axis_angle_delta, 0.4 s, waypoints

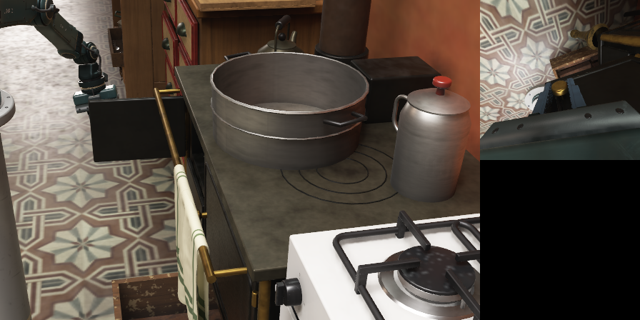R 547 204 578, -1 -23 -97, 65 -74 17, 29. Camera -604 -918 1387, 75 45 -49, 53 -85 3

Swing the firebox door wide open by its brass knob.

position: 0.8 0.6 0.0; rotation: 0.30 -0.63 -0.71 2.2; gripper: 0.0
